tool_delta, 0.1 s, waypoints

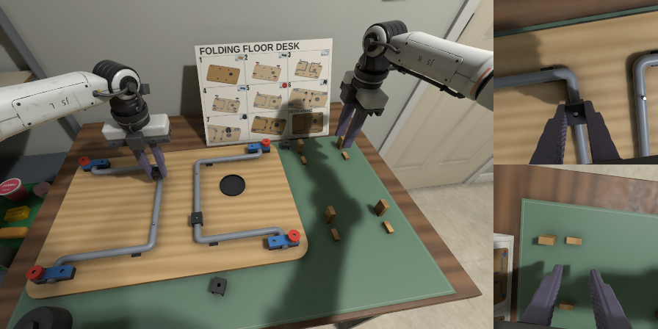R 272 438 497, -1 100 0, 12 0 -99, 38. L -238 474 402, 0 100 0, 99 0 14, 24. Base. Camera 540, 0 74 67, 100 0 0

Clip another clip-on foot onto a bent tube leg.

R501501500499500500500 L499501512500500499489 B499500500
